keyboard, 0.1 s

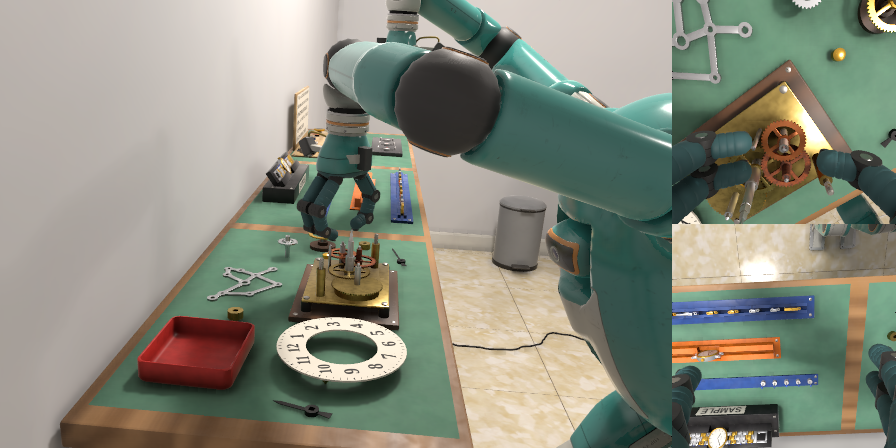R 124 143 1235, 0 100 0, -8 0 -100, 126, tips 0 -75 146, 12 74 147, -12 74 147. L 21 280 859, 0 100 1, 69 -1 73, 44, tips 0 32 130, 12 -30 131, -12 -30 131. Base. Camera 355, 1 30 96, 100 -5 0

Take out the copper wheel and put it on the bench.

L> f8
